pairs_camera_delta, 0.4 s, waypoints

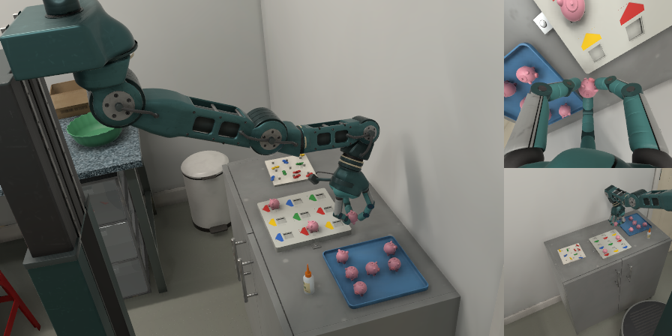R 268 126 1389, 19 79 58, 72 -52 46, 26, tips 0 -22 152, 18 11 152, -18 11 152. Base. Camera 943, -11 -84 -53

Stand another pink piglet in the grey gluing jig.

position x=-31 y=-9 z=+29 rotation rx=-8.6 ry=-32.1 rz=-15.8 grip=-15 thumb thumb_x=+0 thumb_y=+8 thumb_z=-3 index index_x=-11 index_y=-6 index_z=-5 middle middle_x=+11 middle_y=-6 middle_z=-5 | base forward=+0 left=+0 turn_left=+0.0
